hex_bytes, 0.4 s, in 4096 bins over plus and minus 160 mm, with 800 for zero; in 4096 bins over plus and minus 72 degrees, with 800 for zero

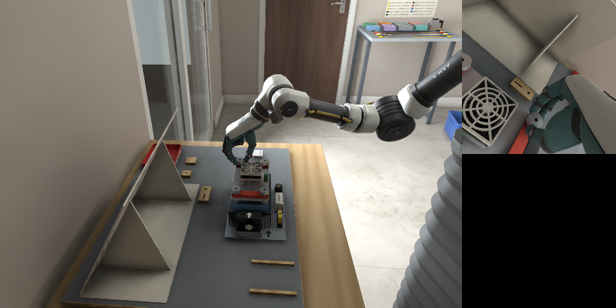R 14 513 817, 1 100 0, -100 1 -2, 15, tips 17 32 124, 24 61 125, 7 62 124, -9 40 60, -21 39 55. Base. Camera 1466, -1 52 85, 100 2 0

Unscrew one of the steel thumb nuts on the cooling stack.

8008008008037FC36CFEA80080080080080080080080080080180C7F07FB80E7F3800800800
